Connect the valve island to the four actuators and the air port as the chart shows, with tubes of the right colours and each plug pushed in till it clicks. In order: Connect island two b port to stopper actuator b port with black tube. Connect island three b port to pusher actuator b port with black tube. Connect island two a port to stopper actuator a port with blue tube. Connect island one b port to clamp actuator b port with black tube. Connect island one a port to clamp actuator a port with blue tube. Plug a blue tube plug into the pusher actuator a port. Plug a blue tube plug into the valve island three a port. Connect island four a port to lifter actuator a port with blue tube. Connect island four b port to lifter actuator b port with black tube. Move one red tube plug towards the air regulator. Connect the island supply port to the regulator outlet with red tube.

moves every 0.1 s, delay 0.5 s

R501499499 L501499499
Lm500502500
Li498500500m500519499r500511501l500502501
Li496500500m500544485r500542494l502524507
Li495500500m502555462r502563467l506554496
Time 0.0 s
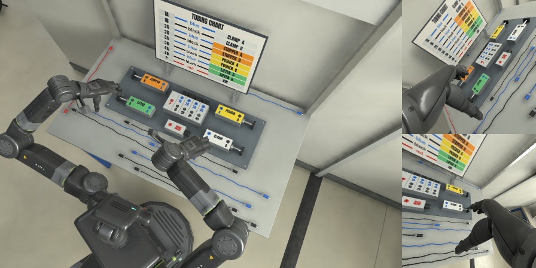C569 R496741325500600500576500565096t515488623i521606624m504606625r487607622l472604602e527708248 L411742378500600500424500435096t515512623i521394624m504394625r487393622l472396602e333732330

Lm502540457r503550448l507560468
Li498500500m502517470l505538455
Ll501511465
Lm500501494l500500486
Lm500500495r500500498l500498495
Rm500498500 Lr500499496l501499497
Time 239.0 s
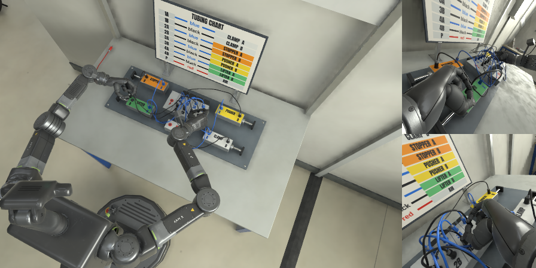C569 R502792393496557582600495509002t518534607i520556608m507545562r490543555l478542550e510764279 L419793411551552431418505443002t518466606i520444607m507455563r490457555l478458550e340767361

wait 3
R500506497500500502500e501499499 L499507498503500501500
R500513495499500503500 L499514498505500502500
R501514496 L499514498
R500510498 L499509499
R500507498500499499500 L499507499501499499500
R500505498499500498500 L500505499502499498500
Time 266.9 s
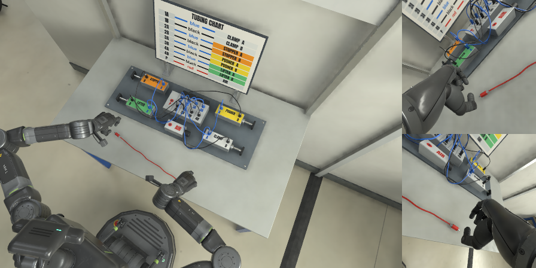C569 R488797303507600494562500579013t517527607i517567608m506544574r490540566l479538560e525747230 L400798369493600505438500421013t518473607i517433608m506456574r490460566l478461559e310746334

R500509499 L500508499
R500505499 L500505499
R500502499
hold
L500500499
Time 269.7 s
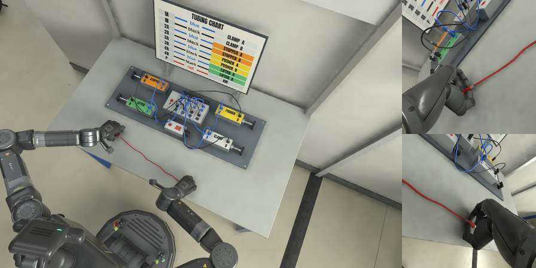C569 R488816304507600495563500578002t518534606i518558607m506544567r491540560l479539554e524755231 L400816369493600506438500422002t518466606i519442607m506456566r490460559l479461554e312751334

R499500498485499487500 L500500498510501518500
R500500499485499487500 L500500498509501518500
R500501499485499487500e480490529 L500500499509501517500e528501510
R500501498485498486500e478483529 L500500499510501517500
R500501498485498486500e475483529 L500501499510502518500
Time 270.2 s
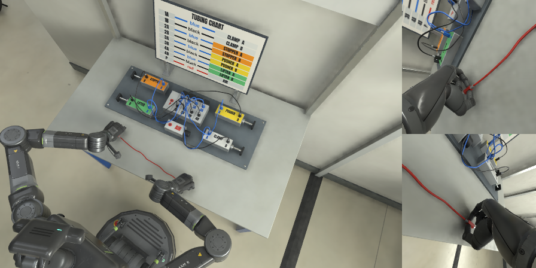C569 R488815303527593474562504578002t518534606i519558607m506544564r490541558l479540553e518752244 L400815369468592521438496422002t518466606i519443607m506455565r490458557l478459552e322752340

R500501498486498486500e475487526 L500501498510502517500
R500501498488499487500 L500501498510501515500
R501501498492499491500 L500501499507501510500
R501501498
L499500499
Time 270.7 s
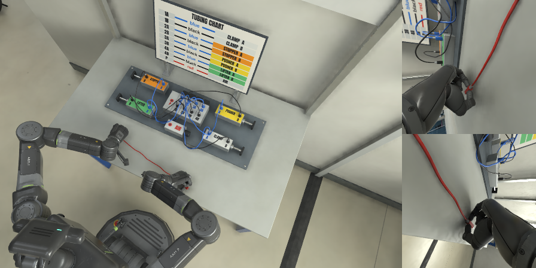C569 R489814303548574453562509578002t518534606i519558607m506545565r490542557l478541552e507746259 L399814370443574536438491422002t518466606i519443607m506455564r490457557l478459552e337753345

hold
hold
hold
hold
hold
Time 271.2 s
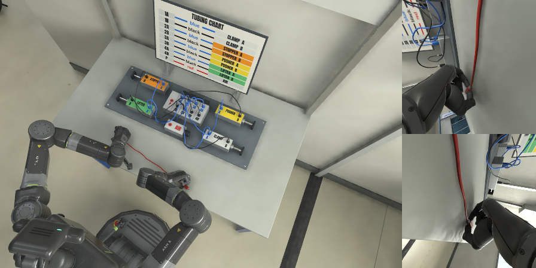C569 R489814303558561446562510578002t518534606i519558607m506545565r490542557l478541552e501745265 L399814370435561544438490422002t517466606i519443607m506455564r490457557l478459552e343754346

Rt500508496i501493497m500500501r500500501l501500501 Lt501492496i501507497m500500501r499500501l501500501
Rt501515492i502487494 Lt502486492i502513493
Rt502519488i503483490m500500499 Lt502481489i503517489m501500500
Rt502519489r500501499l500500499 Lt503481489m500500499r500500499l500500499
Ri500484490m500500498r500501498 Lt503480489i503518489m500500498
Rl500501498 Lr500499498
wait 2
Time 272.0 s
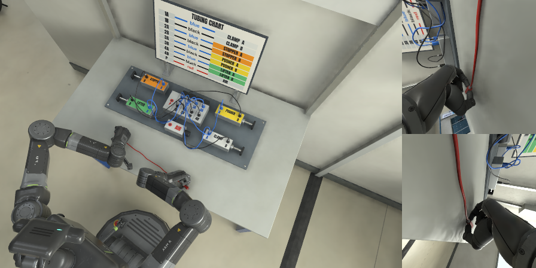C569 R490813303558561446562509578000t517535605i522556607m506545565r490542558l479541553e501744265 L399814370434561544438490422002t518466606i520443607m506455565r490458558l479459553e343754346

L499500499
hold
hold
R501499498500501501500t504516491i503484490 L500497499499499499500t502482490i504516490l500499499
R500496498501501502500t503515492i503485491 L501494498498499498500t502483490
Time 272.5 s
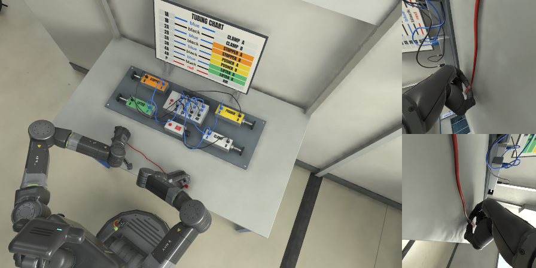C569 R489814303558561446562510578000t515536605i519556607m506545563r490543556l478542551e501745265 L399814370434561544438490422001t518466606i519444607m506455563r490457556l478459552e343754346

R498490500503501505500 L503487498497499495500t501485491i503514491m500499499
R497484501505500506500t503514492e508487493 L505482497496498492500t501489494i502510494r500500499
R496480504507500508500t504514493e508485492 L507477498496496489500t500493497i501507497
R496478507508500510500e510485490 L509476500497494487500
R496476510508500512500e510481489 L511475503498493485500
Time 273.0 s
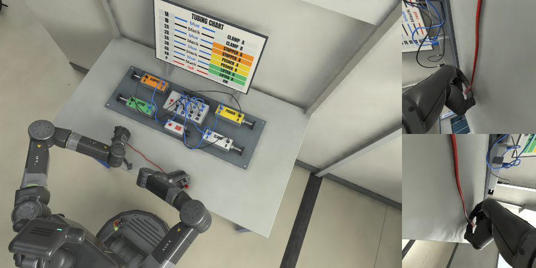C569 R489814303557562446562510578000t515536605i519556607m506545563r490543556l478542551e501745265 L399814370435562543438489422001t518465606i519444607m506455563r490457556l478458551e343754346

R495475511509499512500t503514493i502486492e508475489 L512476504499492484500
R494474513509499512500e509480488 L512476505499491483500
R495474513509498513500e511488486 L512476505499490483500
R495475513509498513500t503513493i502486491e512492485 L513476505500490483500
R496475513510498513500e511492485 L513475505500490484500
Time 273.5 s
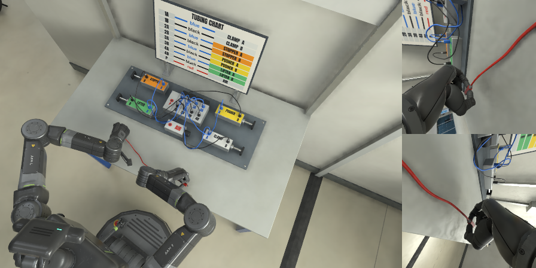C569 R487806306547575454561510579000t515536605i519556607m506545563r490543556l478542551e506737260 L403805369445576535442495419002t518466607i518443608m506454562r490457555l478458550e339750346

R495475513510499513500 L512476505500491484500
R495476514510499513500 L512477505499491483500
R495478517510498513500 L514479507499491483500
R495482520510498513500 L518482510499491483500
R495487525510499513500 L522487513500491484500
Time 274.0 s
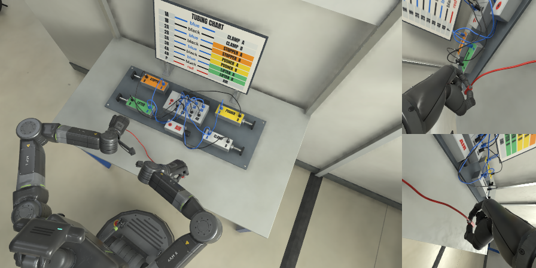C569 R483794313530590468556510582000t515536605i519556607m506545563r490543556l478542551e511730253 L410793372465590526457510410002t518466607i518443608m506454562r490457555l478458550e338748346

R495490530510499513500 L525490517500490484500e515501503
R494493534510498513500 L528493519500490483500e517502503
R493494535510498512500 L529493520500491483500
R493495535510498512500 L530495520500491483500t501492495i502508495
R493495535510498513500 L530494521500491483500t501490494i502510494
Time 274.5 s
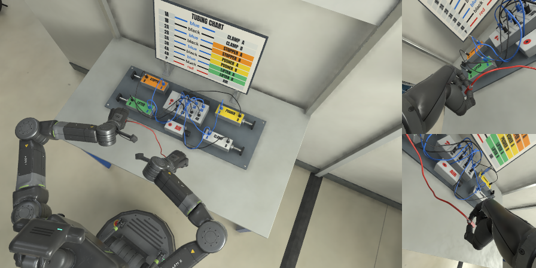C569 R480783324508599485552508585000t515536605i519556607m506545563r490543556l478542551e514730249 L419783377490597520477518404002t518466607i518443608m506454562r490457555l478458550e340748346

R494495535510499513500e493512510 L530495521500491483500t500489494i502511493
R493495535510499513500e491512512 L530494521500491483500t500487493i502512493
R492495535510498513500e490514512 L530494520500491483500t501486492i503513491
R493496536511498513500e489516513 L530495520500490483500t501485492i502514491
R494496536511499513500 L529496520500490483500i501514491
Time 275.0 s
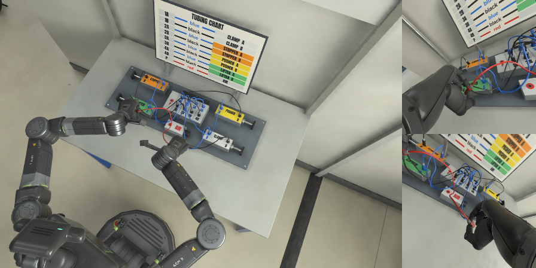C569 R475780343486599502547505588000t515536605i519556607m506545563r490543556l478542551e512737253 L435780388516597520500520402002t518466606i519443608m506454562r490457555l478458550e350750347

R493496535510499513500 L530495520500490483500
R492499532510499513500 L530496520501491483500
R493503527510499513500 L528498518501492483500e527505496
R495511519509499514500t502513493 L524504515502493483500
R496517512508499514500 L519508512504495483500
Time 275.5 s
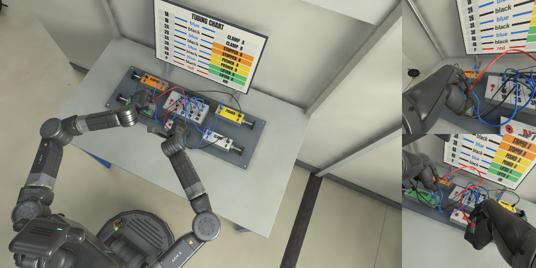C569 R471778363463591518544500590000t515536605i519556607m506545563r490543556l478542551e507743259 L452778399540589523523515404001t517465606i520444608m506454562r490457555l478458550e362754347

R496523505508500513500 L512518507505497483500
R496524501507500512500 L506524503506499484500
R498524499505500510500 L503526500506500487500
R498520499504500507500 L502523500505501490500t502487493i502513492
R498515499503500504500 L502518500503501494500t502491495i502510494e499512496
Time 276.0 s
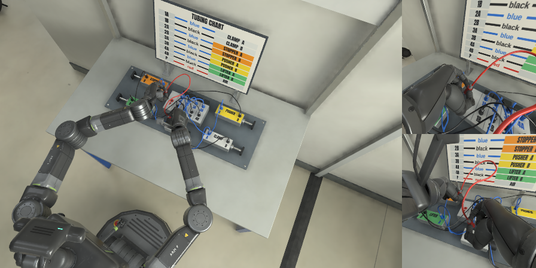C569 R467780378442576530542497591000t514536605i519556607m506545563r490543556l478542551e501755264 L467778410561573531540506408001t517465606i519444608m506454562r490457555l478458550e374758345

R498509499501500503500 L501512499502500496500e500506498
R499504499 Lt501491496e501503499
R500500499500500500500 L499501498
hold
L500499499
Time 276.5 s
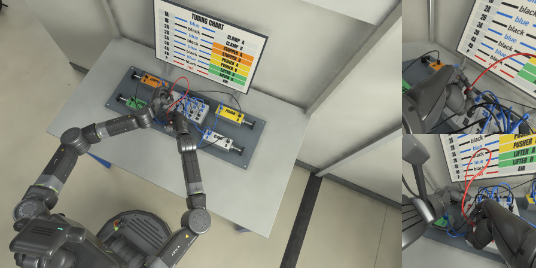C569 R465791380430562536543495590000t514536605i519556607m506545563r490543556l478542551e499768261 L470789412576554537541505409001t517465606i520444608m506454562r490457555l478458550e371770342

R500499498
hold
hold
hold
hold
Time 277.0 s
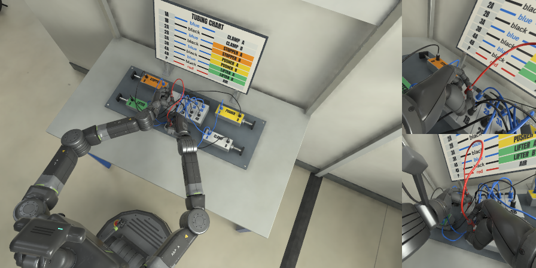C569 R465793380429560536543496590000t514536605i519556607m506545563r490543556l478542551e498769262 L471792412577552538542504409002t518466606i520444608m506454562r490457555l478458550e371770342

hold
R499500498496500502500 L498505499496500498500
R498502498491499505500t502512494 L497512500493500496500
R498502499488499506500 L497513500495500497500
R498503499489500505500t505514493i502487493 L499511499t501490495i500509495
R499503498493500503500 L500506498501500500500
R499506498i502487493 L499505497501500502500
R500507498 L498504497500500506500t501489494i502511494
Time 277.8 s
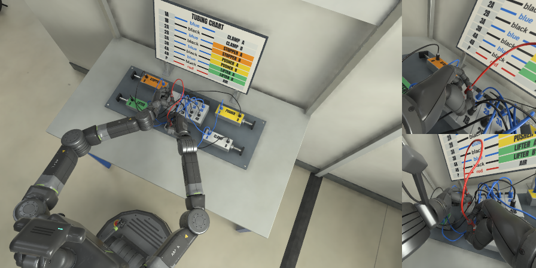C569 R465794379428560534543500590000t514536605i519556607m506545563r490543556l478542551e497768263 L470793412578552536542500409002t518466606i520444608m506454562r490457555l478458550e371771342

R500508498 L498503497497500509500t501487494i502512494
R502507498501500499500 L499502497496500511500t501486493i503513493
R502505498502500498500 L499502498496500511500t500485492i502514492
R503506497500500494500e502496500 L499502499497500508500
R503505497497499491500e501490503
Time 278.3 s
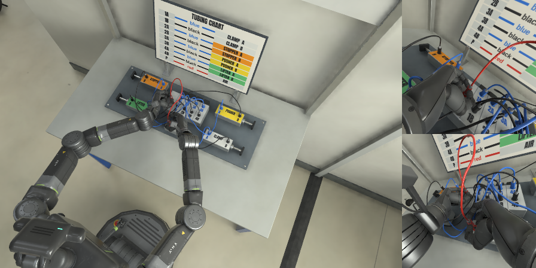C569 R464796379424559526542515590000t514536605i519556608m506545563r490543556l478542551e494767266 L470798412578552535542498409002t518466606i519443608m506454562r490457555l478458550e371772341

R503504497e500493503
R503504497
hold
L499502497
hold
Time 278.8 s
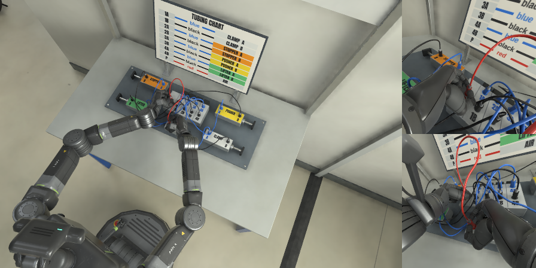C569 R465799379428564526542511590000t515536605i519556608m506545563r490543556l479542550e494765266 L469798412569565532542500409002t519466607i518444608m506454562r490457555l478458550e374769342

R503503497499500499500
hold
hold
hold
R504505496500501497500t505518490i504483489 L499504497499500504500t500480488i504518488
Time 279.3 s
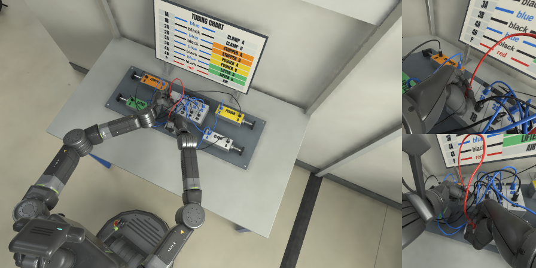C569 R465799379429566524541511590000t515536605i519556608m506545563r490543556l478542551e494765266 L469798412569565532542500409002t520466607i518444608m506454562r490457555l478458550e374769342

R504506496500500495500t505519489i504482488 L500505496499500508500i504519487
R504508496501500495500 L500508496500500508500t500479487
R504511496501500497500 L500510497501500505500
R505512496501500498500 L500512497501500503500
R505514497501501499500 L500513497501500502500
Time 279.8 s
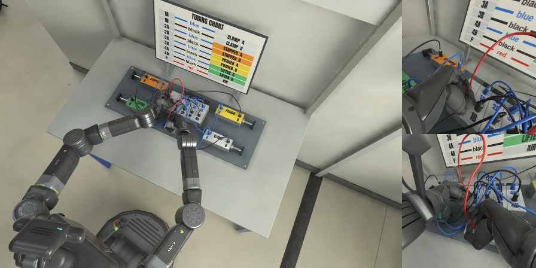C569 R465799379431568524542510590000t515536605i519556608m506545563r490543556l478542551e495764266 L469798412568566532542501409002t520465607i518443608m506454562r490457555l478458550e374769342

R505515497501501499500 L500512498501500502500e501502499
R504516497 L500513498501500502500
R504515497499500500500
hold
hold
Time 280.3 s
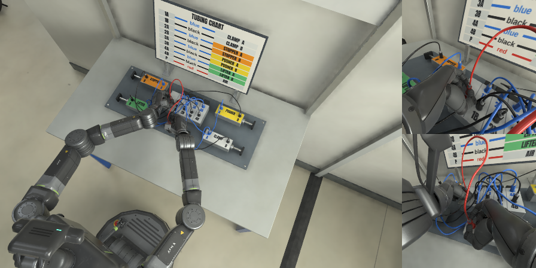C569 R465800379434570527542504591000t516536605i519556607m506545563r490543556l479542550e495765266 L469800412563570534542506409001t522465607i519443608m506454562r490457555l478458550e377768341

hold
R502506497500500501500t504517491i503484490l500500501 L500505498499500501500t499483489i503517488m500501501r500500501l500501501
R500499498t502507497i501494495m500499504r500498504l500499503 L500499499500500500500t497492495i501507494m500501505r500500503l500500503
R500498498500500501500t502496501i499506499m500500506r500496505l500498507 L500498499t496503500i499495499m500500507r500501506l501502506
R500498498t501493501i498510500m500498508r500498505l500498506 L499497498t495508501i498490500m500501510r500502505
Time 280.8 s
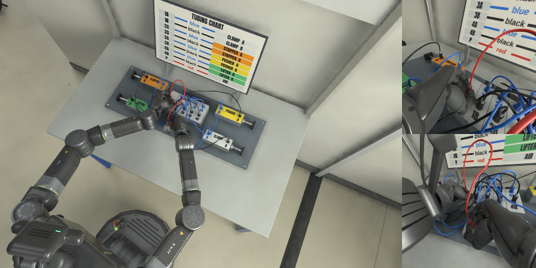C569 R465801379436571528542502591000t516536605i519556608m506545563r490543556l479542550e495765266 L469800412563569535542508409001t522464606i519443608m506454562r490457555l478458550e377768341

Rt501492501i498510500m500500506l500499505 Lt496509502i499490501r500501504
Rt500493501i499507501m500500505r500500502l499499503 Lt497509501l500500502
Rt500497500i500502500r500500502l499499504 Lt498506500i500499500r500500502l500500502
Rr500500502l500500505 Lt498504499r500500502
Rt500501500i500499500r500500502l500500505 Lr500500502
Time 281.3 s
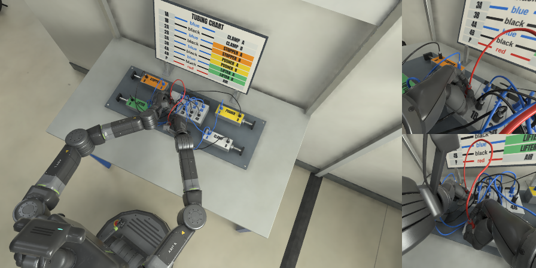C569 R465801379436572528542502591005t517533606i518561607m506544569r490540561l479540555e496765265 L469800412563570535542508409005t519467606i518439607m506456570r490458561l478460556e376768342

Rr500500502l500501503 Lt499501500l500500501
Rl500501502 Lt499500500r500501501
R501499498 L500498499t500499500r500501501l501501501
R503495498 L498495498
R506488496 L495487496t501499500
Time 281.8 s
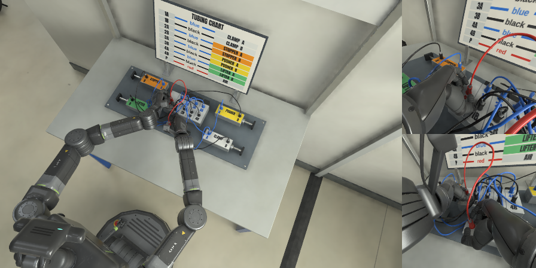C569 R465800379436572528542502591013t517527606i517567607m506544574r490540565l479538562e496765265 L469800412563569535542508409016t516476606i517433608m506456574r490459564l478460558e376768342

R509478494l500500499 L491478494t501499500
R513469492 L487469492t501499500e484487507
R516460489l500500498 L484461489500501500500e480483508
R518460483500500499500l500500498 L479459487500503502500
R519465475499499498500 L474464484500506504500
R520474466499499497500e528484474 L469472480500509505500
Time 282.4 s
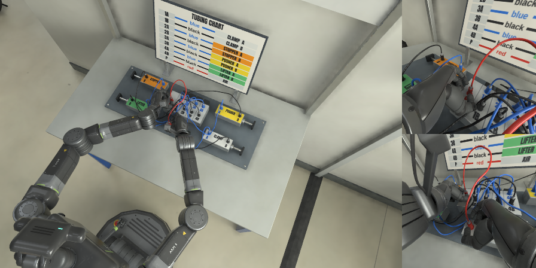C569 R467796378436571528542502591013t517528606i517567608m506544574r490540566l479539562e498763264 L467795411563569535542508409014t517474606i517433608m506456574r490460566l479461560e373767343

R520482457498500495500e531487466 L464482477500513507500
R520489450497500494500e531490461 L460487475501515509500
R519492448497499494500e527493460 L459490473501516510500
R519493448497499494500e524493457 L459491473500517510500
R519493448497500494500e521492457 L459492473500517510500
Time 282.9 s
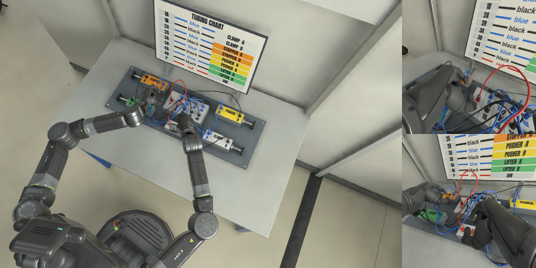C569 R476779368438573527542502591012t517528606i517567608m506544574r490540566l478539560e510754255 L455778403562572531535510407013t517473606i517433608m506456574r490460566l479461560e358759346

R520494447497500494500 L459492473500517510500
R520494447497499494500 L459492473500518510500
R520493447497499494500 L459491473500517509500
R519494448496499493500 L459491473500517509500
R519494448496499493500 L459491473500517510500
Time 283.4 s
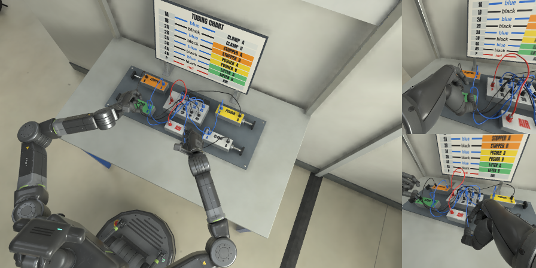C569 R487774342447581524542501591013t517528606i517567608m506544574r490540566l478539560e524749233 L433773390556582515506515401013t517473606i517433608m506456574r490460566l479461560e331753343

R519494447497499494500e503491452 L459492473500517510500
R520494447497500494500 L460492473500517510500
R520493447497500494500 L459491473500517510500
R520493448497499494500 L459492473500517510500
R520493448497499494500 L459492473500517509500
